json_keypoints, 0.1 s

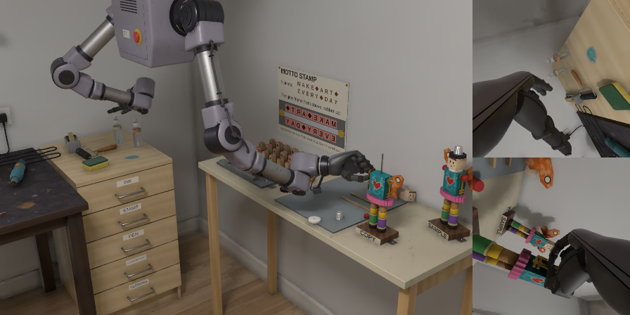R 395 -575 980, 1 -100 -3, 99 0 17, 0, tips 15 37 108, 21 52 110, 5 45 63, -12 43 56, -28 40 51. L 23 484 1012, -69 59 -42, -71 -66 24, 96, tips 15 12 123, 26 -105 124, 5 -106 125, -16 -106 122, -40 -102 103. Base. Camera -762 -1586 1643, 51 78 -37, 83 -56 -3
{"right": {"points": [393.5, -454.9, 984.0, 384.9, -574.8, 978.3, 404.6, -574.7, 981.7], "thumb": [15.4, 36.9, 108.3], "index": [21.3, 51.9, 109.8], "middle": [5.0, 44.9, 63.1], "ring": [-11.8, 43.2, 55.7], "little": [-27.8, 40.5, 51.1]}, "left": {"points": [105.0, 412.7, 1062.9, -18.8, 445.3, 1026.1, 63.9, 521.7, 998.1], "thumb": [15.0, 12.0, 123.1], "index": [25.9, -105.4, 124.4], "middle": [5.0, -106.2, 125.3], "ring": [-16.1, -106.3, 121.7], "little": [-39.7, -102.0, 103.2]}, "base": [0.0, 0.0, 0.000]}

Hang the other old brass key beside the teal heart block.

{"right": {"points": [394.2, -460.9, 984.1, 385.4, -580.9, 978.2, 405.5, -580.8, 981.7], "thumb": [16.5, 43.2, 105.2], "index": [21.3, 45.5, 105.6], "middle": [5.0, 45.0, 63.1], "ring": [-11.7, 43.3, 55.6], "little": [-27.4, 39.7, 51.6]}, "left": {"points": [105.2, 412.8, 1062.7, -18.7, 445.5, 1026.0, 64.1, 521.8, 997.9]}, "base": [0.2, -0.2, 0.000]}
